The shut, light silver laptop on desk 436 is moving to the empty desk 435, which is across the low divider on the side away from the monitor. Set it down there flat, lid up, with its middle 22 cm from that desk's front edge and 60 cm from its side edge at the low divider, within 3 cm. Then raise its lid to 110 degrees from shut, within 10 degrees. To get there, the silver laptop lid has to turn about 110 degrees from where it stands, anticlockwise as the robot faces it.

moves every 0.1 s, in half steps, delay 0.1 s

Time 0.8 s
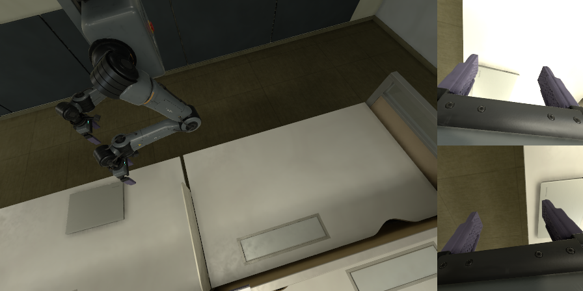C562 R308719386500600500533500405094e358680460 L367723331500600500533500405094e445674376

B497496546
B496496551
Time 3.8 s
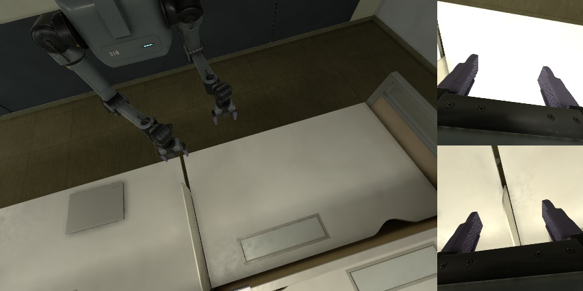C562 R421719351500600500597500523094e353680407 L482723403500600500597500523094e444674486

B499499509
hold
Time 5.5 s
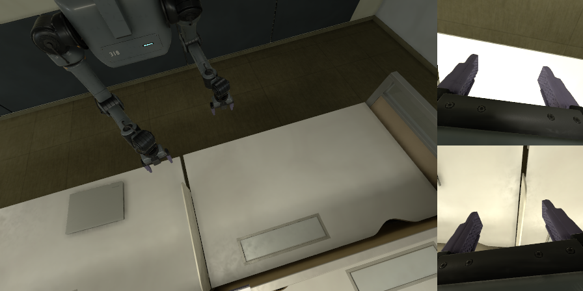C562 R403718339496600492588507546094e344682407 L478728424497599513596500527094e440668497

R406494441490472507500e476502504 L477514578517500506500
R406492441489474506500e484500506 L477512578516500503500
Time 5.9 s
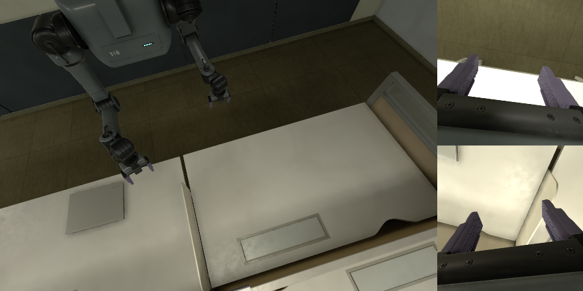C562 R380716324495598482575516565094e339682408 L473732444493596527596499527094e437661506

R409492440490474507500 L478504576517500506500
R409492440489472506500 L477500578517500506500
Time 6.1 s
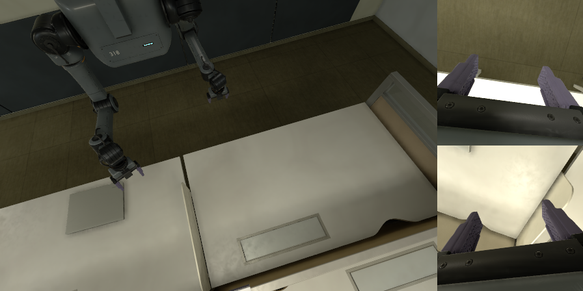C562 R372715319495598479569519570094e337682408 L471732450491594532596500527094e436657510

R408494442489472506500 L479498578518500504500
R408492442490474507500 L479496578516500503500
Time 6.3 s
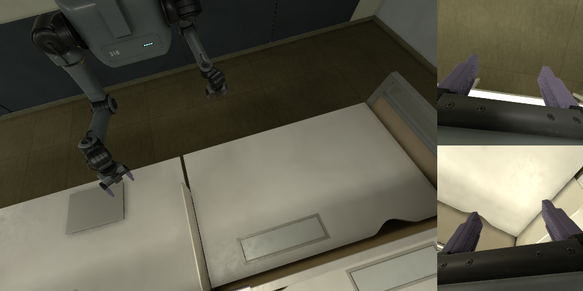C562 R360714311495596474558524578094e335682407 L468732461489591539596500527094e435653513

R411490441490474507500 L481492575515500505500
R411490441488474508500 L483492560514500504500
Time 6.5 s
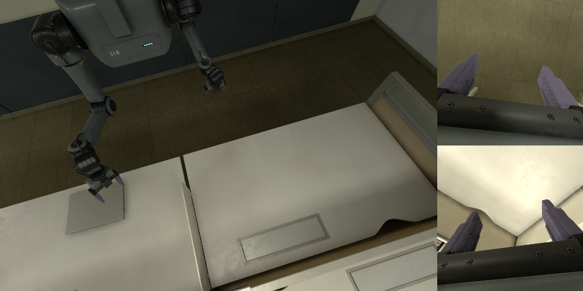C562 R352714307496596471552527581094e334682405 L467732467488589544596499527094e434649517

R408492442488474508500 L486494544510500502500
R408492442490474507500 L492496523
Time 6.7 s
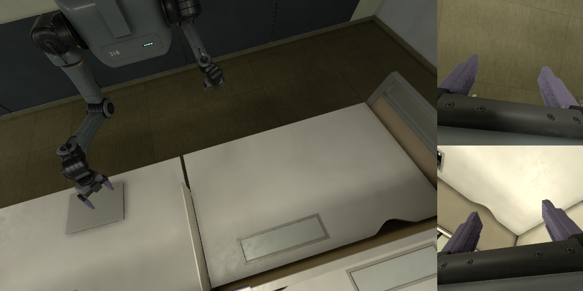C562 R339712298497594465540533586094e333681402 L464731476487586549596500527094e433645519

R411492441490474507500 L497498505502500501500
R411490441489472506500 L501500498
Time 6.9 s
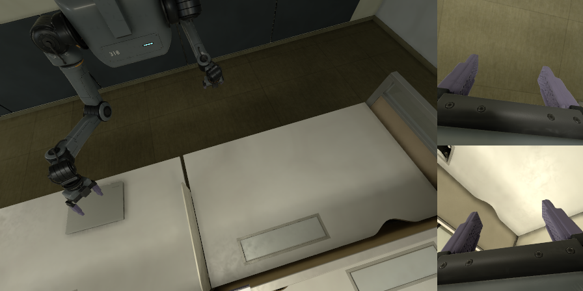C562 R329712292498592462530537588094e331680398 L464731478486586550596500527094e433643521

R408490442489472506500
R410492443490474507500
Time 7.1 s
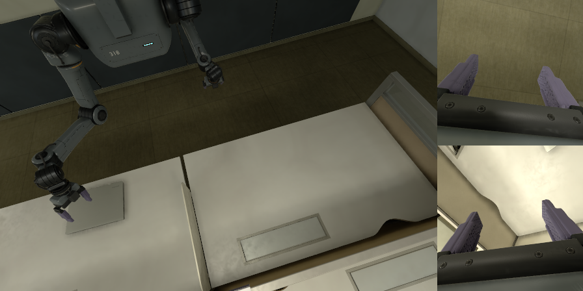C562 R319711285501591458520541589094e328678392 L464731477486585550596500527094e433643520

R408492442490474507500e423466451
R408490442489474506500
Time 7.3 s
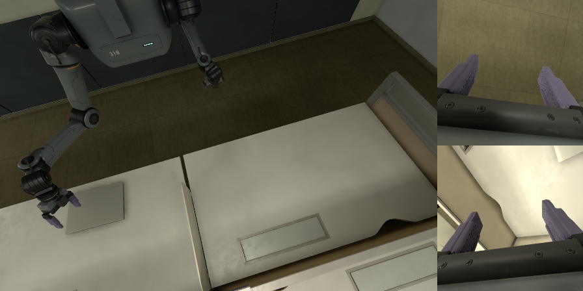C562 R309710279503589455510545589094e322675387 L464731477486585550596500527094e433643520

R410490443489474506500
R412492444491474505500
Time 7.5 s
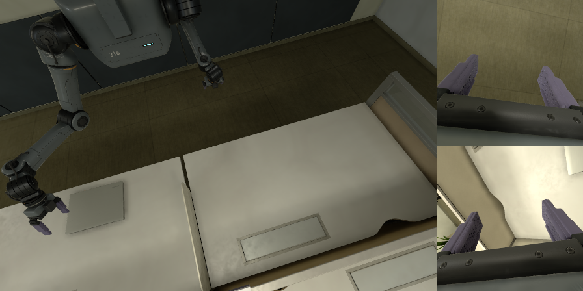C562 R299709272506587452499548588094e312671382 L464731477486585550596500527094e433643520

R413492444491474505500
R428492456491478505500
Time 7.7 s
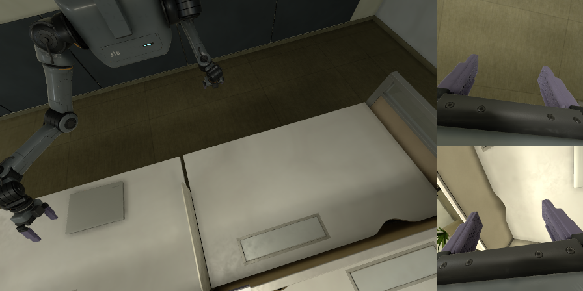C562 R289708266510586450490551585094e304665376 L464731477486585550596500527094e433643520

R448494469494486504500
R476498485497494503500
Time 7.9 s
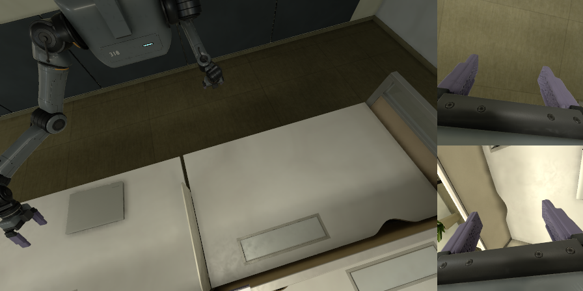C562 R282707262512585448482553583094e298658371 L464731477486585550596500527094e433643520

R494500495
R502504501500500500500
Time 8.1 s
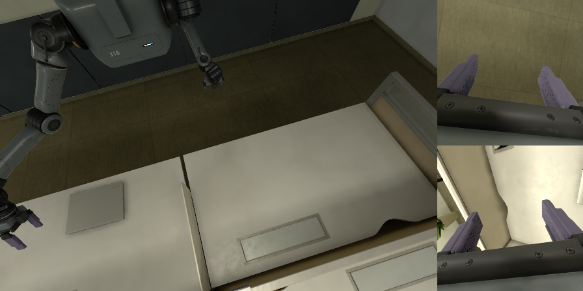C562 R280707260513584447480554582094e296655369 L464731477486585550596500527094e433643520

hold
hold
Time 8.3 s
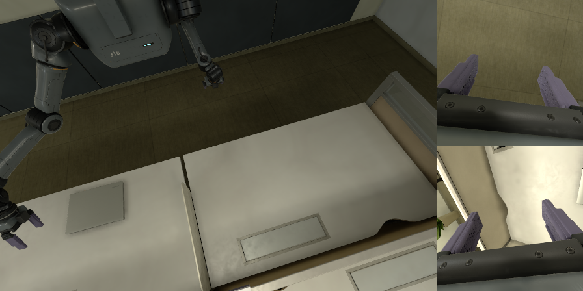C562 R280707261513584448480554582094e296655370 L464731477486585550596500527094e433643521

hold
R499504502e506508501 L500504500
R500512500e504514500 L500512500e504512502
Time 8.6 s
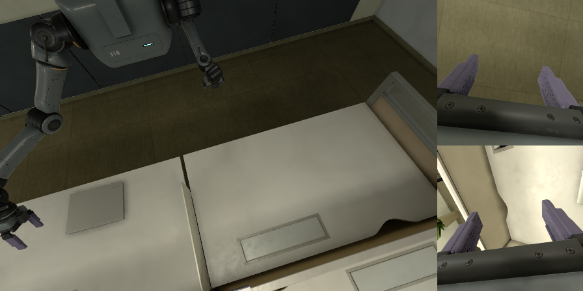C562 R280707260513584447481554582094e296655370 L464731477486585550596500527094e433643521

R500520500e502520501 L500520500e504520502
R500526500e500528500 L500526500e502526501
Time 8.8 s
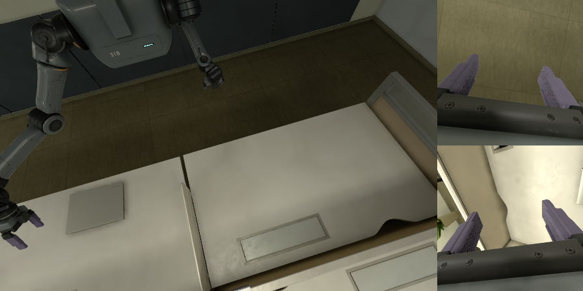C562 R280708261513584448480554582094e297657370 L464732477486585550596500527094e433645521

R500534500e500534500 L500534500e500534500
R500540500e500540500 L500540500e500540500
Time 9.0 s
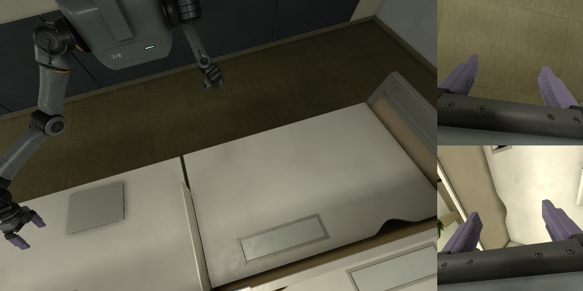C562 R280711260513584447481554582094e297660370 L464735477486585550596500527094e433647521

R500546500e500542500 L500546500e499544497
R500552500e499542502 L500552500e500546496
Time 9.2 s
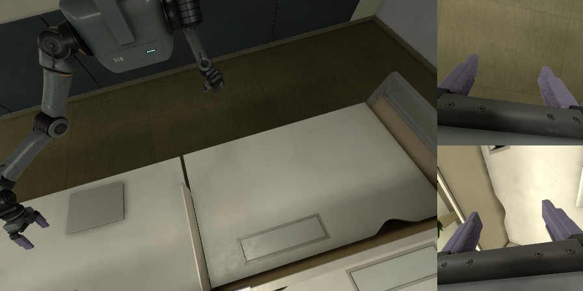C562 R280715261513584448481554582094e297664370 L464738477486585550596500527094e433652521

R500546500e499542502 L500546500e501542498
R500542500e500542500 L500542500e500542500
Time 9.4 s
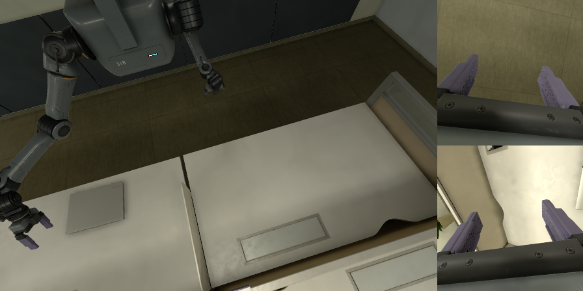C562 R280720260513584448481554582094e297669370 L464744477486585550596500527094e433657520

R500540500e500542500 L500540500e500540500
R500540500e500542500 L500540500e500540500
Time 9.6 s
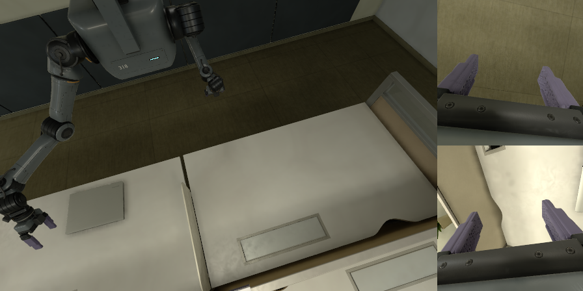C562 R280726261513584447481554582094e297673370 L464750477486585550596500527094e433662520

R500542500e500542500 L500540500e500540500
R500544500e500542500 L500542500e500542500
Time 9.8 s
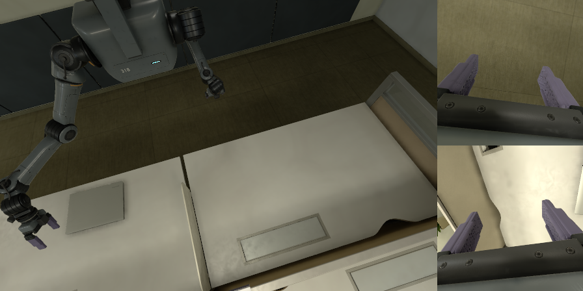C562 R280731261513584447481554582094e297678370 L464755477486585550596500527094e433666520

R500540500e500542500 L500540500e500540500
R500540500e500542500 L500542500e500540500
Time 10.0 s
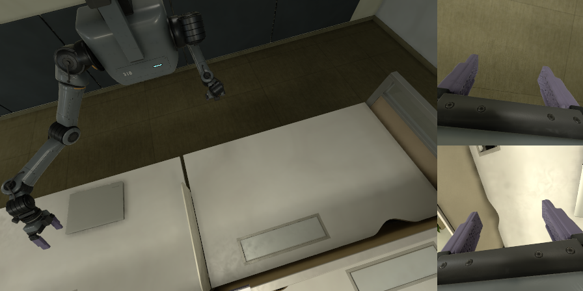C562 R280736260513584447481554582094e297682370 L464759477486585550596500527094e433671520

R500538500e500540500 L500540500e500540500
R500538500e500540500 L500538500e500540500
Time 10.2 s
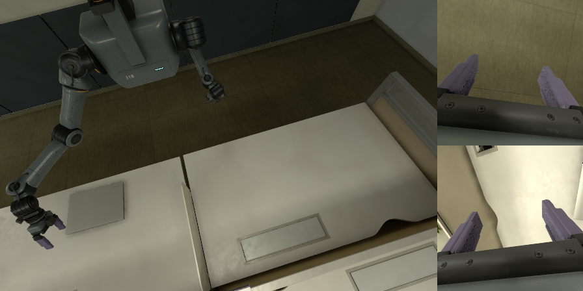C562 R280739261513584447481554582094e297687370 L464763477486585550596500527094e433676520

R500542500e500542500 L500540500e500540500
R500542500e500542500 L499542502e500540500
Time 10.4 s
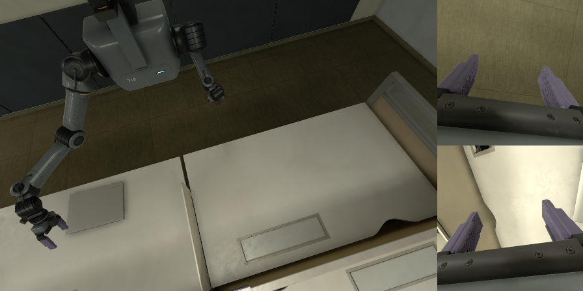C562 R280744261513584448481554582094e297691370 L464768477486585550596500527094e433680520

R500542500e500542500 L500542500e500542500
R500540500e500542500 L500540500e500542500
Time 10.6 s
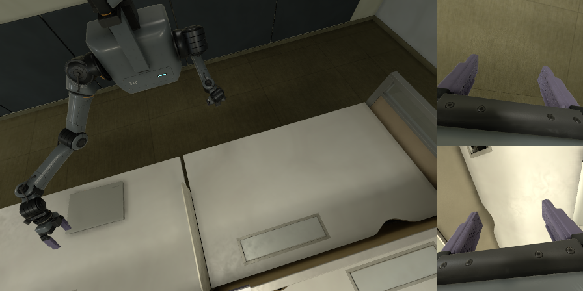C562 R280749261513584448481554582094e297696370 L464773477486585550596500527094e433685520

R500542500e500542500 L500542500e500542500
R500540500e500542500 L500540500e500540500
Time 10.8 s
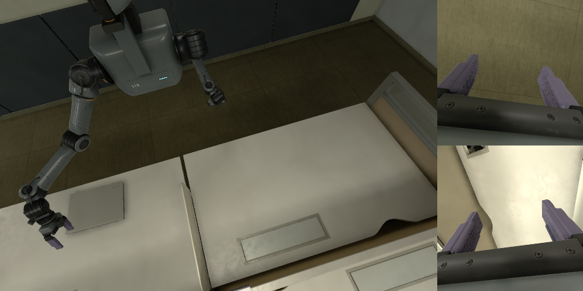C562 R280754261513584448481554582094e297701370 L464777477486585550596500527094e433689520

R500542500e500542500 L500542500e500542500
R500542500e500542500 L500542500e500542500
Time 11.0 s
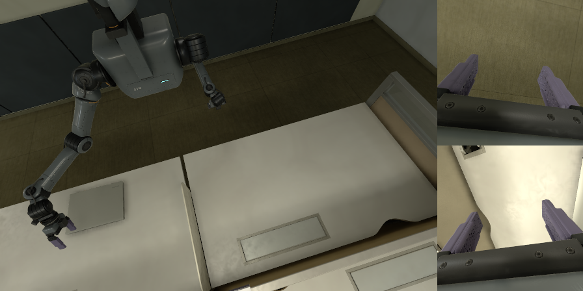C562 R280757261513584448481554582094e297705370 L464781477486585550596500527094e433694520

R500542500e500542500 L500542500e500542500
R500540500e500542500 L500540500e500542500
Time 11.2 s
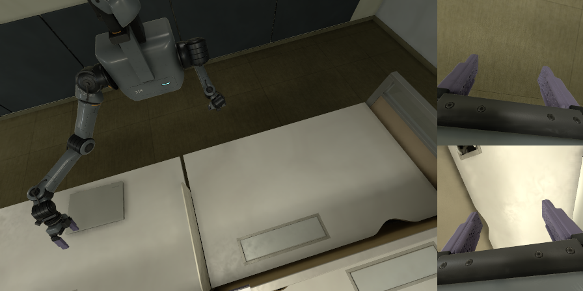C562 R280763261513584448481554582094e297710370 L464787477486585550596500527094e433698520

R500542500e500542500 L500542500e500542500
R500540500e500542500 L502542501e500542500
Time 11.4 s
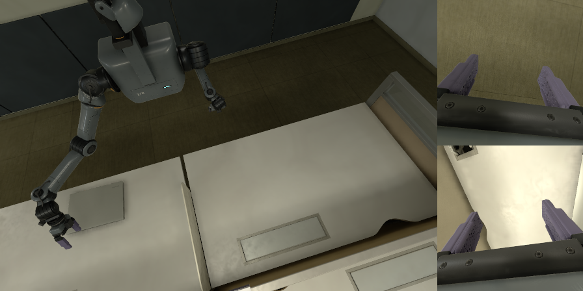C562 R280768261513584448481554582094e297715370 L464791477486585550596500527094e433703520

R500544500e500542500 L500544500e500542500
R500542500e500542500 L500542500e500542500
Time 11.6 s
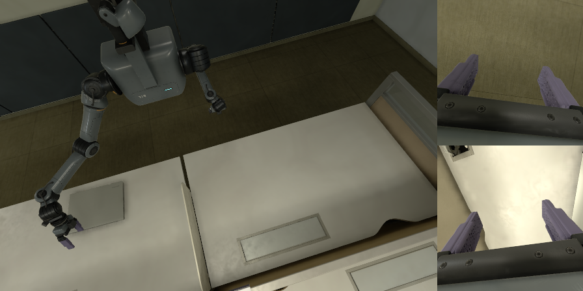C562 R280771261513584448481554582094e297719370 L464795477486585550596500527094e433708520

R500540500e500542500 L500540500e500540500
R500540500e500540500 L500538500e500540500
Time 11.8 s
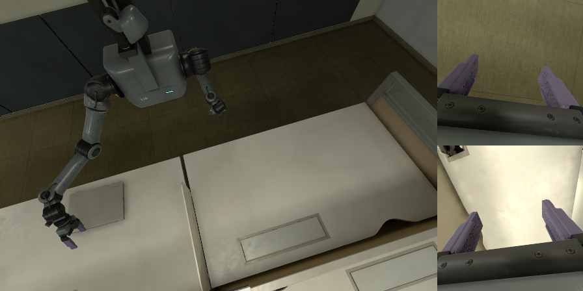C562 R280777261513584448481554582094e297724370 L464801477486585550596500527094e433713520

R500540500e500540500 L500538500e500540500
R500536500e500540500 L500536500e499538502
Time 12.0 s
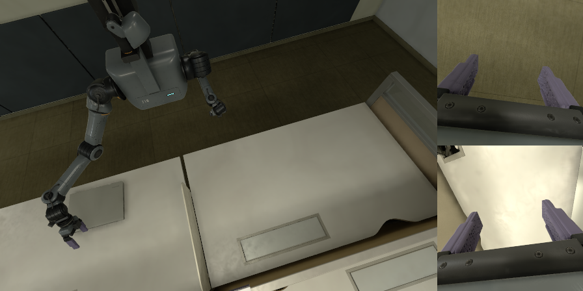C562 R280781261513584448481554582094e297728370 L464805477486585550596500527094e433717520

R500528500e500540500 L500530500e500536504
R500520500e500530500 L500522500e499526502
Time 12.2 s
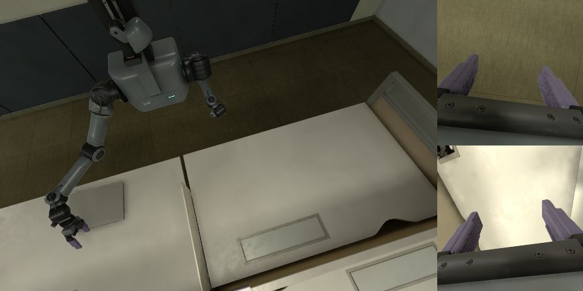C562 R280786261513584448481554582094e297733370 L464809477486585550596500527094e433721520

R500514500e500516500 L500514500e500514500
hold
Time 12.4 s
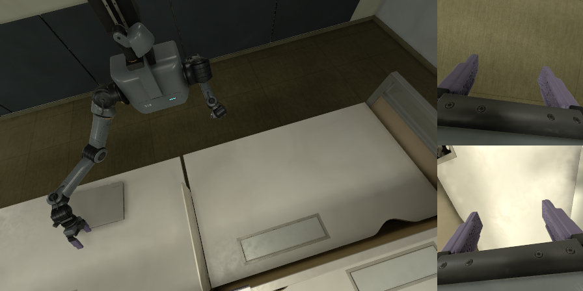C562 R280788261513584447480554582094e297737370 L464812477486585550596500527094e433724521

hold
hold
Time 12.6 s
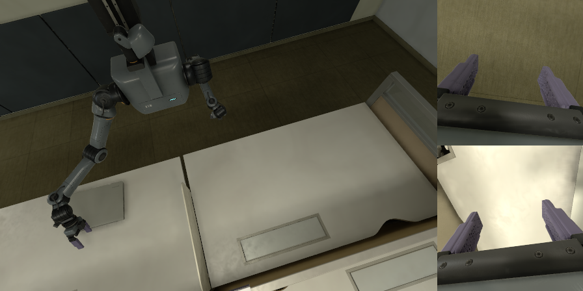C562 R280789261513584447481554582094e297737370 L464812477486585550596500527094e433725521

hold
R497530501
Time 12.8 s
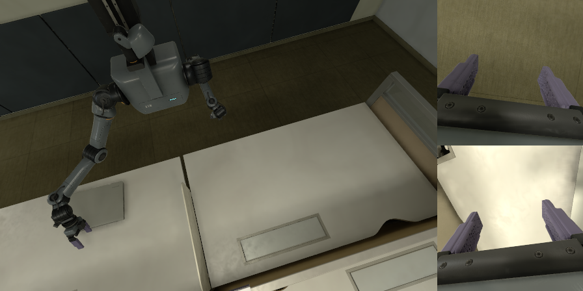C562 R280789261513584447481554582094e297737370 L464812477486585550596500527094e433725521

R495558502
R497570505
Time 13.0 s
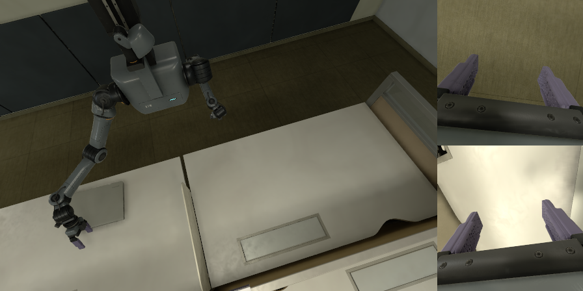C562 R280793261513584448481554582094e297737370 L464812477486585550596500527094e433725521

R498564510
R496540518
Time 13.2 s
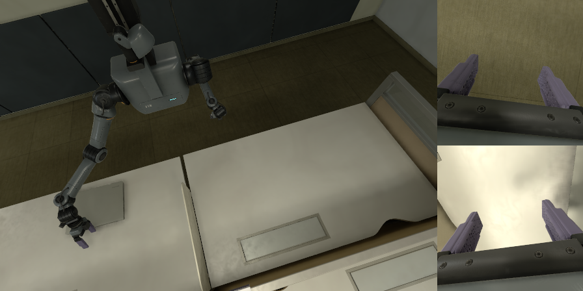C562 R280801261513584448481554582094e297737370 L464812477486585550596500527094e433725521

R491514529
R486504549
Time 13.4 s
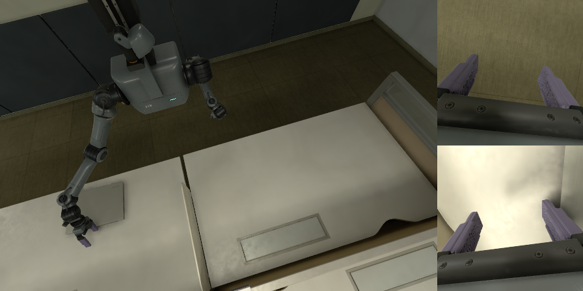C562 R279804264513584447481554582094e297738371 L464812477486585550596500527094e433725521

R485502566e493538563
R479508594e491542575
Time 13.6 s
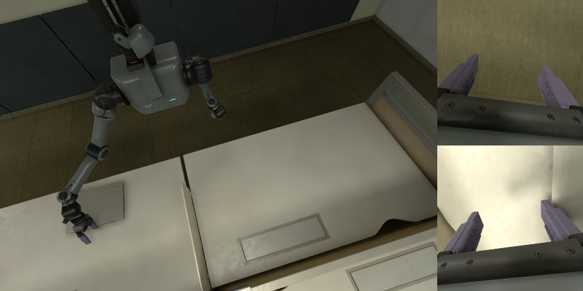C562 R278803267513583446480556581091e296741376 L464812476486585550596500527094e433725521

R473512611e488536583
R472516613e490530584
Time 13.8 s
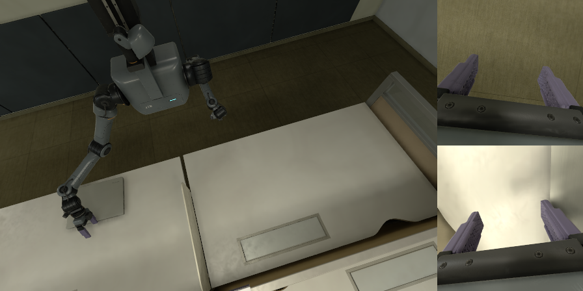C562 R276802276513583446481556581091e295746384 L464812476486585550596500527094e433725521

R474514609e492524580
R477516597e495518568
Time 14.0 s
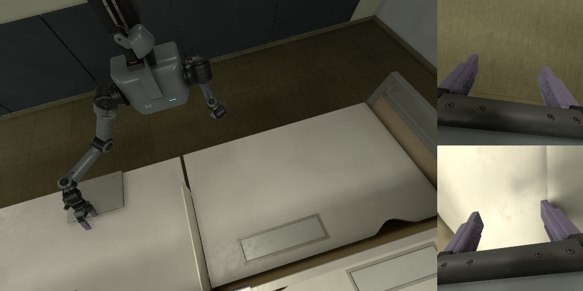C562 R273802287513583446481556581091e294749393 L464812477486585550596500527094e433725521

R482518582e497512554
R489518557e498508537
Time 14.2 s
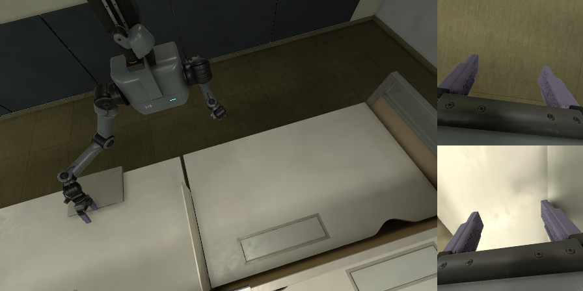C562 R270802296512583446480555581091e293751400 L464812477486585550596500527094e433725521

R499512535e501506522
R504490515e499500506
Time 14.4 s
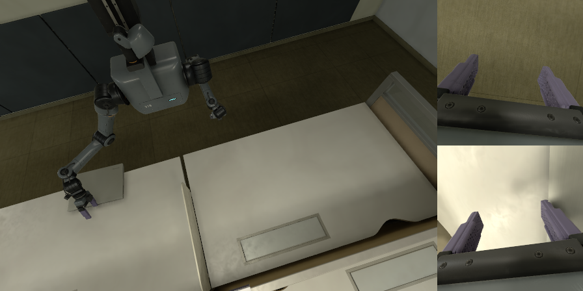C562 R269802300512584447481555582091e293752404 L463813477486585550596500527094e433725521

R503464508500498500464e496498498
R492450532488500497500e491500538
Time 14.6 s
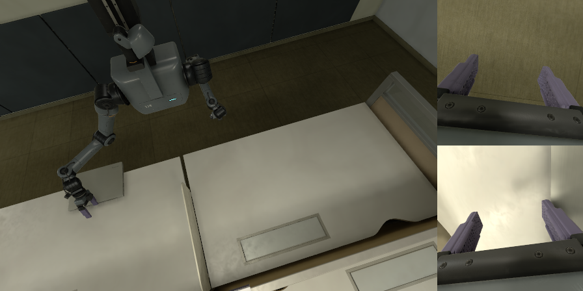C562 R270800302513584447480554582094e293752405 L464812477486585550596500527094e433725521

R483456560477500494500e482500595
R480474586472500494500e492500622
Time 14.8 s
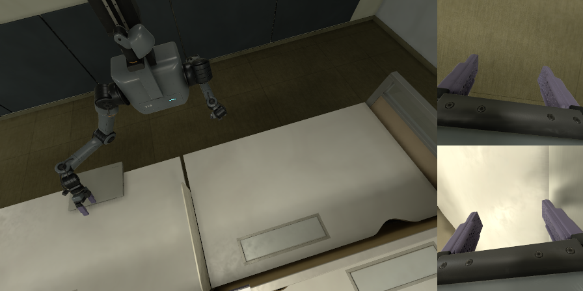C562 R269796304513582444481557580094e292752408 L464812477486585550596500527094e433725521

R479484594470500493500e519508615
R479490592468500492500e539510597
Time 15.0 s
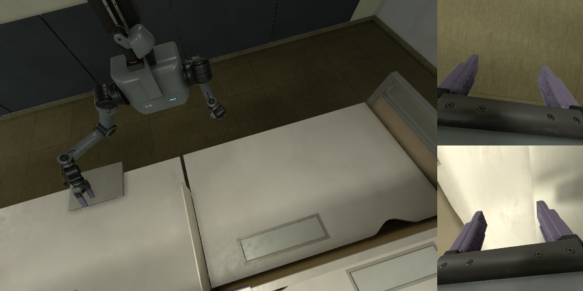C562 R266792316515574434483568572072e291752421 L463812478486585550596500527094e433725521

R478494591470498493500e543508584
R477496593472500494500
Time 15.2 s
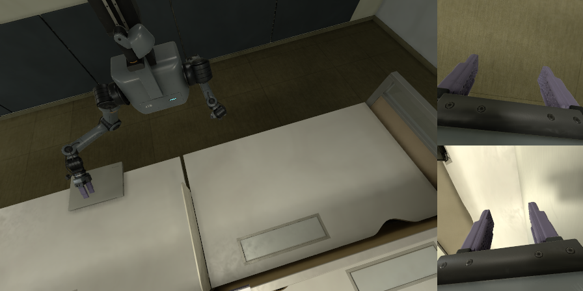C562 R264791325518565426485576563056e295753432 L464812477486585550596500527094e433725521

R476498595475500493500
R476498595475500493500e516480576
